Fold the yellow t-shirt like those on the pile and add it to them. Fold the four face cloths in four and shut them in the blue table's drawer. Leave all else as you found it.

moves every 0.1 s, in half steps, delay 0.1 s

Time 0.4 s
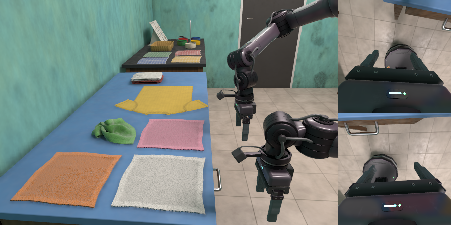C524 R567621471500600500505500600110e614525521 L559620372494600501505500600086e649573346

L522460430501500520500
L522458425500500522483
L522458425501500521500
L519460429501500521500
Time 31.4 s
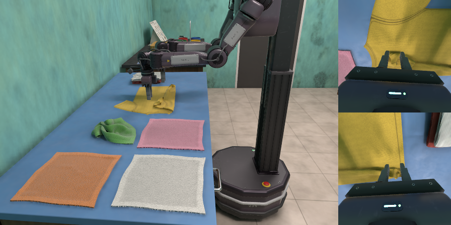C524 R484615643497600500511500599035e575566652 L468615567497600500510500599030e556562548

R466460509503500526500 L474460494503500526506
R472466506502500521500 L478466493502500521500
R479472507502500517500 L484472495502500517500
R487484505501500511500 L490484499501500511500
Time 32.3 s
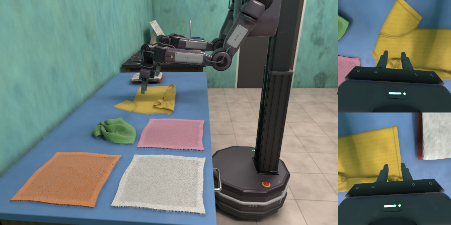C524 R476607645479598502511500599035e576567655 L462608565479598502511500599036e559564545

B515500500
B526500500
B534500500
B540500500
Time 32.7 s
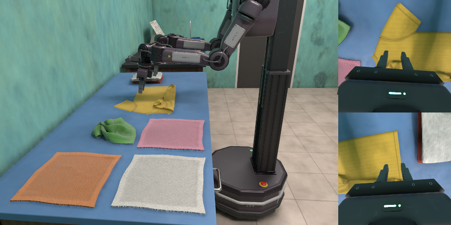C524 R469607645479598502511500599035e566567656 L454607566479598502511500599036e549563546

B541500501
B540500501
B537500500
B530500500
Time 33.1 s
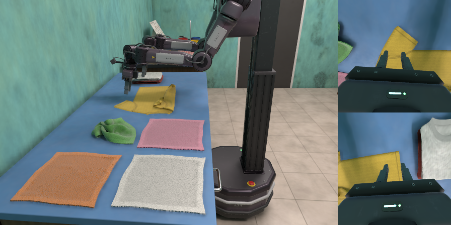C524 R450608647479598502511500599035e549567658 L436608567480598502511500599036e532564548

R504498500 B521500500
B511500500
hold
hold
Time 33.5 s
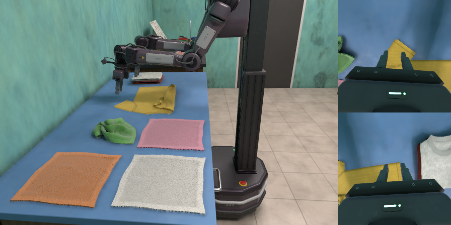C524 R442608648479598502511500599035e543567658 L428608568480598502511500599036e526564549

hold
hold
hold
hold
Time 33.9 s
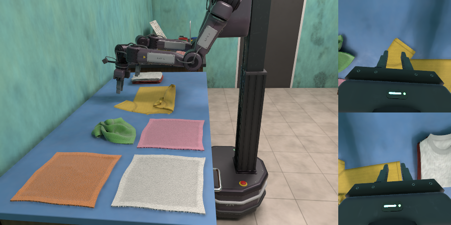C524 R443607648479598502511500599035e543567658 L429608568480598502511500599036e526564548

hold
hold
hold
R503500501 L501500502500502500500
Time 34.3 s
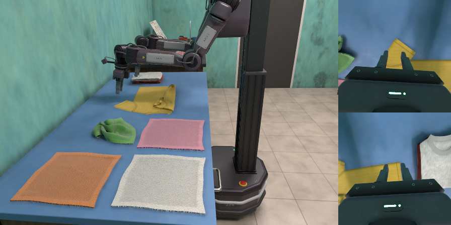C524 R443607647479598502511500599035e543567658 L428607568479598502511500599036e526564548

R502508499 L497508504500510500500
R504518498499498498500 L493516508501518502497
R507526496499496498500 L490524512501526502500
R509530495501496497497 L490528515501530502500
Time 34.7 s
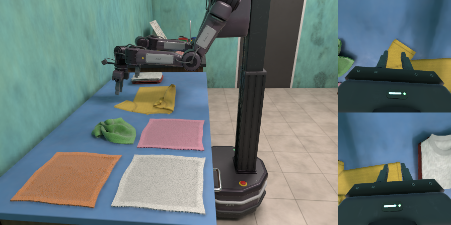C524 R443610647480598502510500599035e543567658 L427610570479598505520500598036e524563548

R509532495501496497500 L488532516502532504500
R507534496499494498500 L486532516502534504500
R506534494499494498496 L489532517501534502500
R507532496 L490530515501532502497
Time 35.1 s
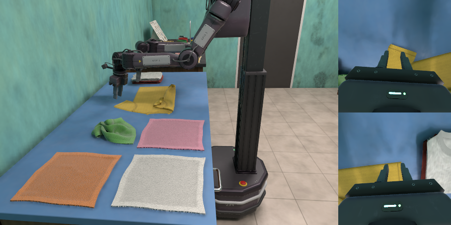C524 R444618646482598501506500600031e544567659 L424618573480597510544499590033e519560546

R507526496500498500500 L490526512501528502500
R507520496500496500500 L494518510500522504500
R505510497500498500500 L498508505499514503500
R504502500 L504502503500504500500
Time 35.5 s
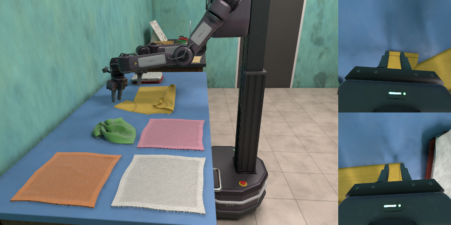C524 R445624645482598501504500600031e544568659 L422623576481597514561500580030e516557545

hold
hold
hold
hold
R502504499 L502502499
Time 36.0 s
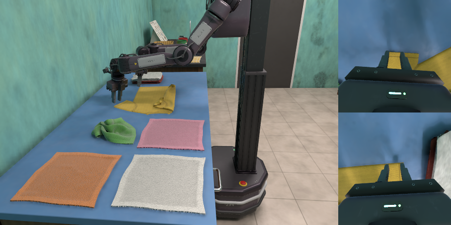C524 R445624645482598501504500600031e544568659 L422624576481597515561500579030e516557545

R502512499 L506512499
R504514498 L508520498
R503512496 L510522497
R504512498 L508514498
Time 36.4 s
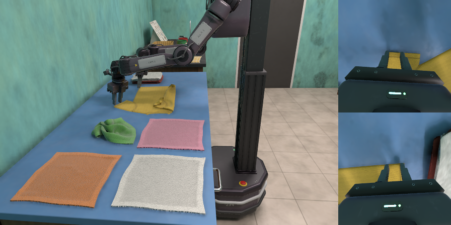C524 R445627645482598501504500600031e544568659 L422628575481597515561500579030e516557545

L506502499
hold
R502500499 L503498501
L503502501
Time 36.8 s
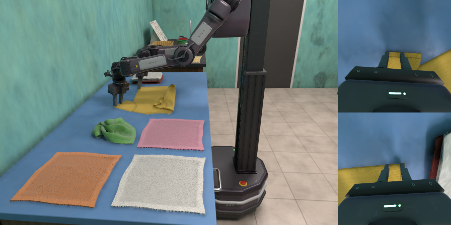C524 R445628645482598501504500600031e544567660 L423628575481597515561500579030e517557545

R503500501 L503502501
R503500501500500500497 L503504501
R503502501500500500496 L503506501
R500500500500500500508
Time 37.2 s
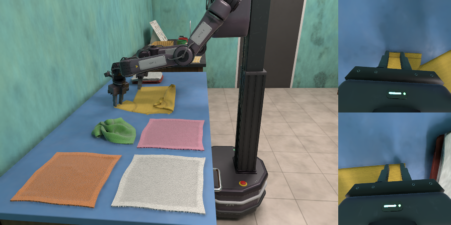C524 R446628644482598501504500600031e544567660 L423629575481597515561500579030e516557545

R500500500
hold
R503500501500500500503
hold
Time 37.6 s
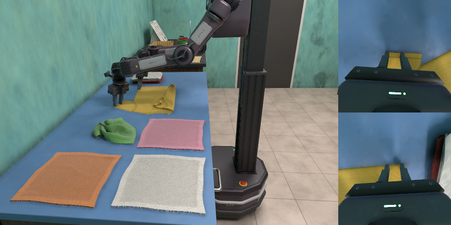C524 R445628644483598501504500600030e544567660 L423629575481597515561500579030e516557545

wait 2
R502500499500500500492 L504506500500500500492
R501500497
R501502497500500500490 L505504502500500500490
R501502497
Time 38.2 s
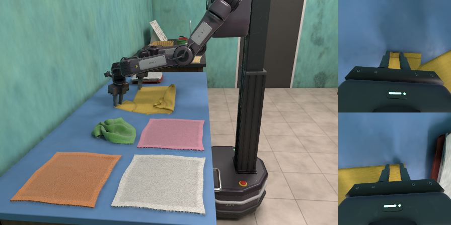C524 R445629644483598501504500600020e544567660 L423629576481597515561500579020e516557545

R501500497500500500492 L506506503500500500492
R503502496
R503502496500500500497 L505506502500500500497
R501502497 L506506503
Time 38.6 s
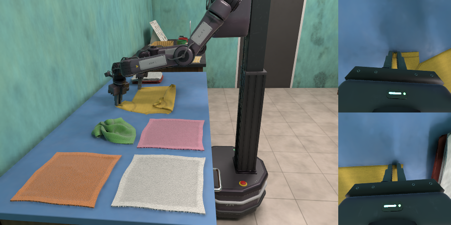C524 R445629643482598501504500600009e544567659 L423629576480597515561500579009e517557545

R501504497500500500497 L505506502499500498497
R503504496 L506506503
hold
R503504496 L505504502
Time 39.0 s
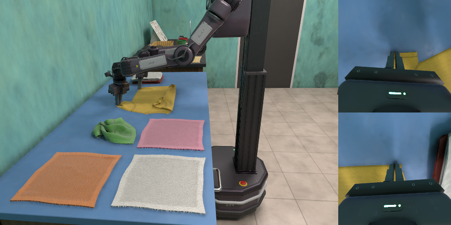C524 R445629643482598501504500600004e544567659 L423629576481597514561500579004e517557545

hold
L505506502
hold
hold
R502506499 L505504502
hold
L505506502
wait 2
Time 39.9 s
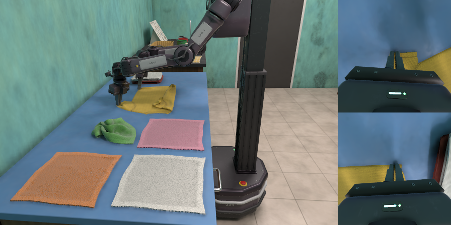C524 R445629643482598501504500600004e543567659 L423629576481597514561501579004e517558545

hold
R506500499499500503500 L513496500501498502500
R511498499500498504500 L522488499502494504500
R513494500501498506500 L526478497503490505500
R513490500499500507500 L526472497501490506500
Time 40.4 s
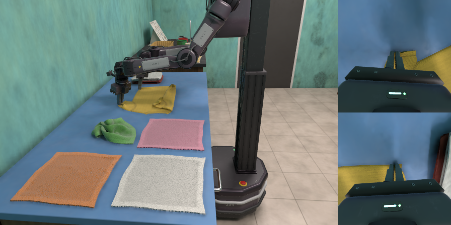C524 R446628642480598501504500600004e546568660 L427627576478596515557501582004e523562544

R512486501499500507500 L529470498501490506500
R512484501500500509500 L530468497501488506500
R514486501500500509500 L532468496501488506500
R514486501500500509500 L533466498502488508500
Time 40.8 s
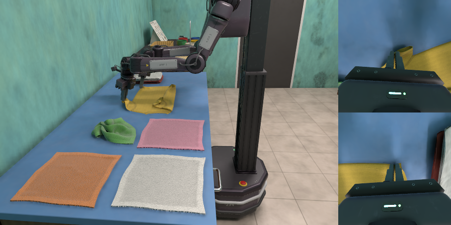C524 R449626643474596501504500600004e552570662 L433620575472595513550503586004e532567543

R514486501500500509500 L536466499502486508500
R516484500501500511500 L537464496500484509500
R516482500499500512500 L537464496500486509500
R518484500499500512500 L539464497502486508500
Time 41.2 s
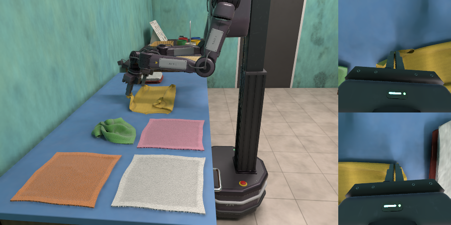C524 R452622643466594501504500600004e558572665 L441612575464593510540505591004e543571541

R518484500501500511500 L539462497502484508500
R516484500501500511500 L540462494500482509500
R516484500499500512500 L541464496501482511500
R518486500499500512500 L541468496503484510500
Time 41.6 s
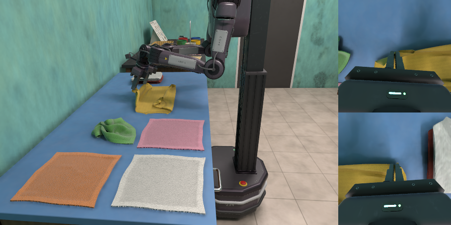C524 R456619643458591502504500600004e565572670 L449604574456590506527507596004e553572535

R520490499499500512500 L543476495503484510500
R518492500500500513500 L543484495500484509500
R518496500502500512500 L541494496500484509500
R518500500501500511500 L542504498503482510500
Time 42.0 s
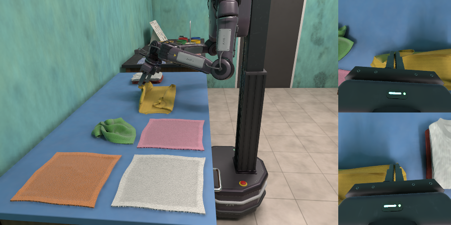C524 R459617642450587502504500600004e570571677 L458600573449586501515507599004e558569521

R518504500499500512500 L544516497503482510500
R518508500499500512500 L542524498501484511500
R518510500499500512500 L542528498501484511500
R516510500501500511500 L539530497502486508500
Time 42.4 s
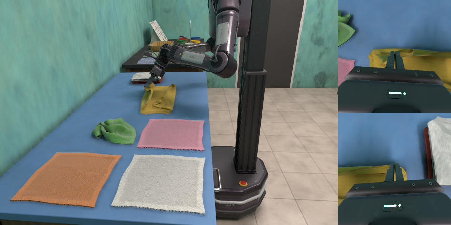C524 R463619642443582502504500600004e574569684 L467605572443582495501506600004e550557500

R512506501501500506500 L528520497502492504500
hold
L505500502500500500500
hold
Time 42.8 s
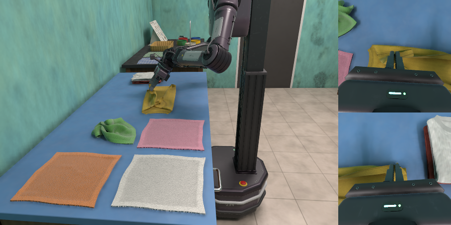C524 R464620642441580502504500600004e575568686 L470607572441581494497505600004e545552496

hold
hold
hold
R505500502500500504500 L510504502501498502500
R512502501 L517510502500494504500
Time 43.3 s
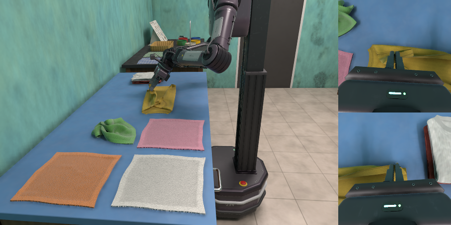C524 R464620642440580502504500600004e575568687 L471608572441581494496505600004e544551496

R513504500501500506500 L522512499500492504500
R513504500500500509500 L526516497500492504500
R516506500500500509500 L530518500501490506500
R519506501500500509500 L531520499501488506500
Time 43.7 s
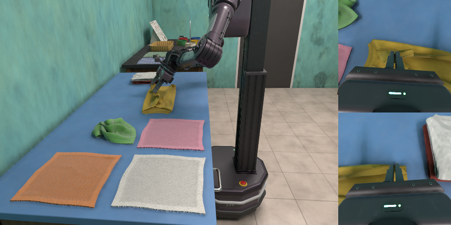C524 R467621642436576502504500600004e577566690 L476611572438578490489504599004e532544495

R519506501500500509500 L535522497501490506500
R521506500500500509500e507492517 L538524498499490507500
R521506500500500509500 L537522496499488507500
R521506500500500509500 L537522496499488507500
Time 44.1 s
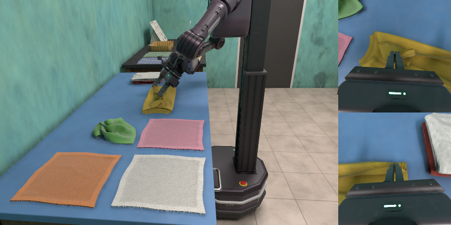C524 R471623642431572503504500600004e579565694 L483616571435575485480503598004e516537502

R521506500500500509500 L537522496501488506500
R521506500500500509500 L537520496500490504500
R518506500500500509500 L534520495498490505500
R516504500500500509500 L530518497498490505500
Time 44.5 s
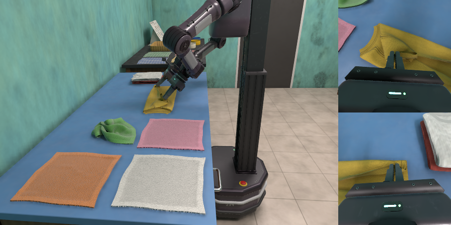C524 R475624642426567503503500600004e582564695 L490621570433571480472501596004e505535515

R514504501501500506500 L524514498500492504500
R513504500500500504500 L520510499502494504500
L512506498
R504500498501500502500
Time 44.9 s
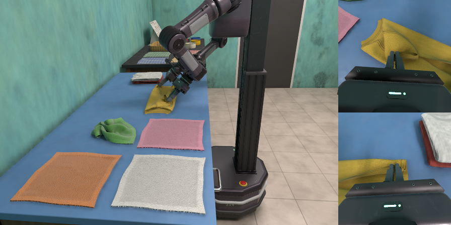C524 R478625642423564502503500600004e584563695 L493624570432569477468500595004e503536521

hold
hold
hold
hold
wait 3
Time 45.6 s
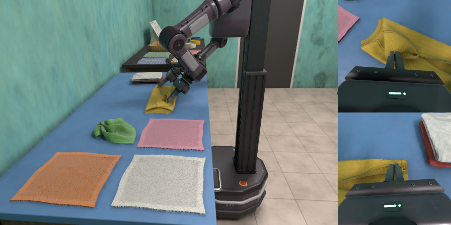C524 R478625642423564503503500600004e584563695 L494624570432570477468500595004e503536521

hold
R501500502500500500504 L502498499500498500505
R501498502
R502498499500500500511 L502498499498500501511
R502498499
L502498499500500500500
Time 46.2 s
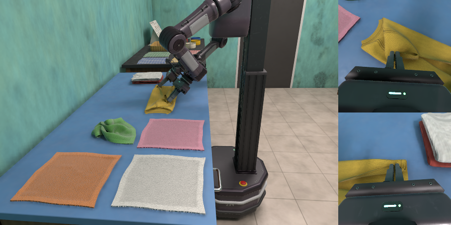C524 R478625642423564503503500600014e584563695 L494624570432569476468500595014e503536522

hold
hold
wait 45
R502498499500500500507 L503500501500500500508
hold
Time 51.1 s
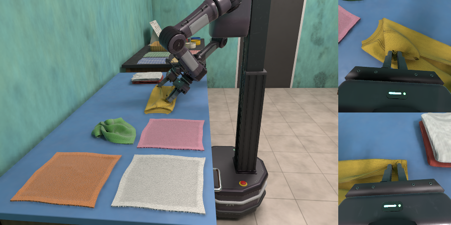C524 R478625642423564503503500600015e584563695 L494624570432569476468500595015e503536521

R502496499 L502498499
hold
hold
hold
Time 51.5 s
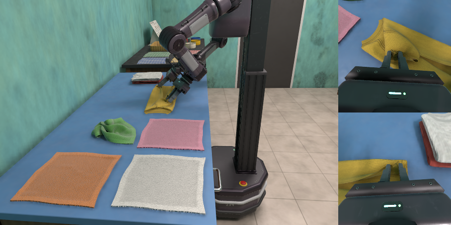C524 R478624642423564503503500600022e584563695 L494623570432570476468500595023e503536521

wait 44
R503500501500500500508 L503498501500500500507
R503498501
hold
R500498500
hold
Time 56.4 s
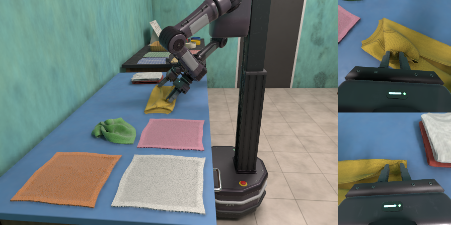C524 R478624643423564503503500600030e584563695 L494623570432570476468500595030e503536521

hold
R502498499
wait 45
R502496499 L502496499
R504494498 L502492499501502502500
R504492498 L502488499
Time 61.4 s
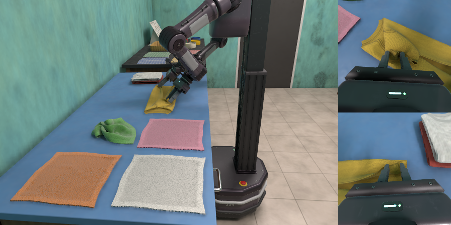C524 R478624642423564503503500600030e584563695 L494623570432570477468500595030e502535521

R504492498 L504486498e500490487
R504492500502494499500 L504486498504496498500
R504492500504488495500 L503486496507490496500
R504492498509484491500 L505486497508486494500
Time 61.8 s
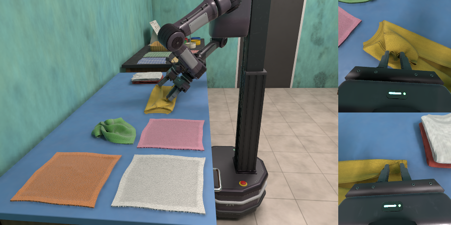C524 R478623642424565501500499600030e584562697 L494620570433570477466498594030e503533518

R504490495510480490500 L505484497510484493500
R506492494510476488500 L504484495511482492500
R507492496511474487500 L502484495513480491500
R505490497513472486500 L501484493513480491500
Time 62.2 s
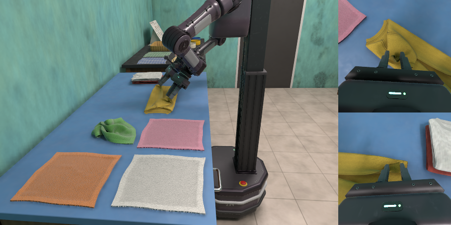C524 R479621642430571494484492598030e582559703 L494617569441576474454494589030e510537509

R507490496512472484507 L498484492513480491508
R507492496512472484500e482486517 L497486490513478491500
R507490496512470484514e481492510 L496488488512478489514
R508490498512470484500 L494488489512478489500
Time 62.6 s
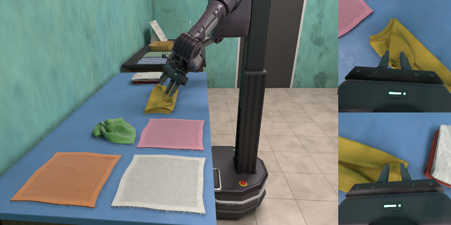C524 R480619641440579488462485591030e579556706 L494614567452583474439490579031e522544502

R510492497512470484520 L493490488513476491513
R509490495512470484500 L492492489513476491500
R510490497514470484525 L491494487513478491506e556538504
R510492497514470484500 L489494488515478490500e561540508
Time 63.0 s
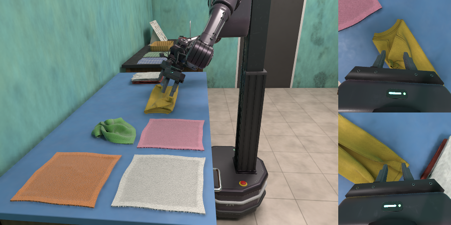C524 R482617640453587484441483579053e574558704 L492612564464590475426488566056e534551501

R511492499515470485506 L489494488513476491507e555538514
R510490497514470484500 L489496488513478491500e549534519
R510490497512472484506 L489498488513478491505e545532524
R510490497512472484500e436500482 L489500488513478491500e540530528
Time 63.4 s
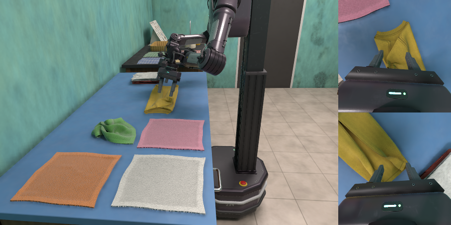C524 R483615640467593484423483561068e564561699 L489611562475595480415488551068e546559505

R511492494512472484506e425484495 L490500490513478491506e537528530
R509490495513472486500e412460518 L491500491511478492500e533526532
R510492497513472486504e405434535 L493500490511480492505e527524533
R512492501512476484500e408424531 L492500489511482492500e517518532
